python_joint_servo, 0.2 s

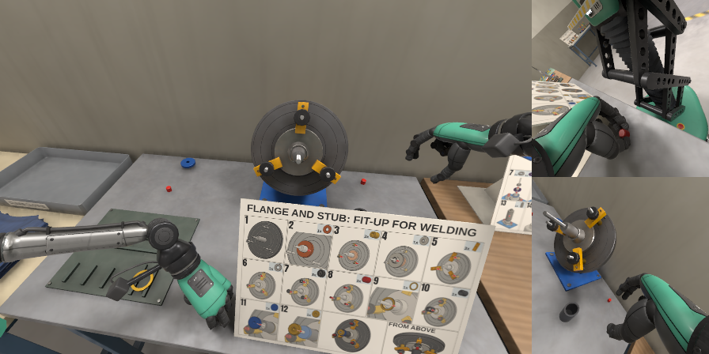R joints 56 70 -49 106 79 -51 2, 538 -267 247, 18 10 -98, 86 48 21, 53, tips 14 13 125, 24 80 126, 6 81 126, -10 40 66, -21 39 60. L joints 55 69 -89 120 100 -56 -82, 244 159 14, 0 0 -100, 49 87 0, 12, tips 15 -29 125, 24 -55 126, 6 -58 125, -10 -40 66, -22 -39 60. Torso joints 365. Base. Head 9 40. Camera 95 14 564, 74 12 -66, 16 -99 0
right.servo_j([0.971, 1.224, -0.856, 1.845, 1.377, -0.884, 0.034])
right.gripper.move(0.053)
right.move_thumb(0.014, 0.013, 0.125)
right.move_index(0.024, 0.080, 0.126)
right.move_middle(0.006, 0.081, 0.126)
right.move_ring(-0.010, 0.040, 0.066)
right.move_little(-0.021, 0.039, 0.060)
left.servo_j([0.953, 1.198, -1.561, 2.099, 1.742, -0.981, -1.424])
left.gripper.move(0.012)
left.move_thumb(0.015, -0.029, 0.125)
left.move_index(0.024, -0.055, 0.126)
left.move_middle(0.006, -0.058, 0.125)
left.move_ring(-0.010, -0.040, 0.066)
left.move_little(-0.022, -0.039, 0.060)
torso.move(0.365)
base.move(0.000, 0.000, 0.000)
head.move(0.160, 0.700)

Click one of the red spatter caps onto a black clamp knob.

right.move_thumb(0.015, 0.013, 0.125)
right.move_ring(-0.010, 0.040, 0.065)
left.servo_j([0.971, 1.250, -1.525, 2.133, 1.768, -0.982, -1.466])
left.gripper.move(0.000)
left.move_thumb(0.015, -0.037, 0.123)
left.move_index(0.023, -0.054, 0.125)
left.move_middle(0.006, -0.055, 0.124)
left.move_ring(-0.010, -0.040, 0.063)
left.move_little(-0.021, -0.039, 0.057)
